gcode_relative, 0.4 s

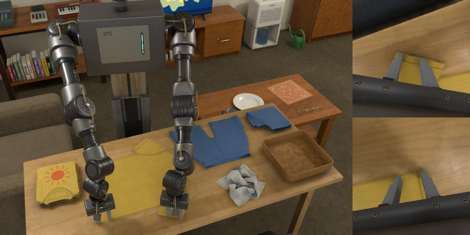R 621 -153 794, 0 0 -100, 20 -98 0, 40. L 642 142 794, 0 0 -100, -33 -94 0, 36. Base. Camera 1495 19 2037, -76 11 -64, 15 99 0

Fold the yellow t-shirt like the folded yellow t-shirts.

T1 G91 G1 X-1.4 Y3.4 Z0.1 A0.3 B-0.1 C0.2 S27.2
T2 G91 G1 X0.5 Y-0.2 Z-0.2 A-0.1 B0.1 C0.0 S27.4
